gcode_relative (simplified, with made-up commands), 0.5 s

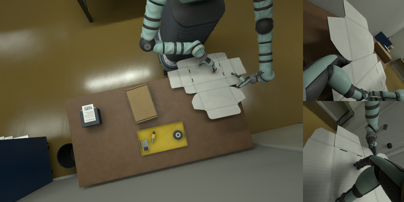R 403 8 735, 21 1 -98, 60 79 14, 81, tips 13 -9 103, 18 89 104, 3 89 104. L 521 114 781, -62 -77 -15, -75 52 40, 64, tips 13 -2 105, 16 -80 105, 3 -77 105. Base. Camera 706 -438 1975, -13 3 -99, 22 97 0

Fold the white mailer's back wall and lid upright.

T1 G91 G1 X2.4 Y0.3 Z-1.0 A-2.0 B12.1 C-0.1 S80.6
T1 M100 (middle) -0.7 0.3 1.0
T2 G91 G1 X-6.9 Y2.1 Z-5.6 A6.0 B-8.0 C-9.0 S50.0
T2 M100 (index) 1.4 4.3 0.6
